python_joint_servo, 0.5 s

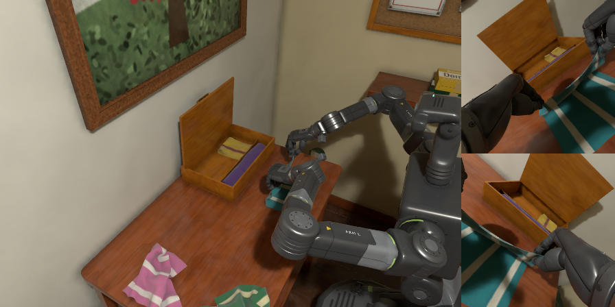R joints 115 61 -104 120 58 -59 65, 532 -211 98, 14 7 -99, 98 12 14, 0, tips 14 39 125, 22 50 126, 4 49 126, -13 47 122, -27 48 109. L joints 115 29 -104 118 48 -63 93, 517 -4 110, 18 -19 -96, -95 22 -23, 0, tips 10 -43 125, 19 -48 125, 3 -50 127, -12 -47 122, -28 -49 109. Torso joints 182. Camera 237 894 982, 37 -69 -62, -88 -47 0
right.servo_j([1.999, 1.057, -1.808, 2.102, 1.005, -1.022, 1.139])
right.gripper.move(0.000)
right.move_thumb(0.014, 0.039, 0.125)
right.move_index(0.022, 0.050, 0.126)
right.move_middle(0.004, 0.049, 0.126)
right.move_ring(-0.013, 0.047, 0.122)
right.move_little(-0.027, 0.048, 0.109)
left.servo_j([2.010, 0.512, -1.808, 2.052, 0.842, -1.095, 1.616])
left.gripper.move(0.000)
left.move_thumb(0.010, -0.043, 0.125)
left.move_index(0.019, -0.048, 0.125)
left.move_middle(0.003, -0.050, 0.127)
left.move_ring(-0.012, -0.047, 0.122)
left.move_little(-0.028, -0.049, 0.109)
torso.move(0.182)

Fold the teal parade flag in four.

right.servo_j([1.923, 1.151, -1.831, 2.275, 0.764, -1.021, 1.290])
right.move_thumb(0.016, 0.059, 0.117)
right.move_index(0.020, 0.039, 0.121)
right.move_middle(0.005, 0.042, 0.123)
right.move_little(-0.027, 0.049, 0.109)
left.servo_j([1.955, 0.508, -1.853, 2.205, 0.652, -1.202, 1.779])
left.move_thumb(0.018, -0.068, 0.115)
left.move_index(0.020, -0.035, 0.119)
left.move_middle(0.005, -0.041, 0.122)
left.move_little(-0.027, -0.049, 0.109)
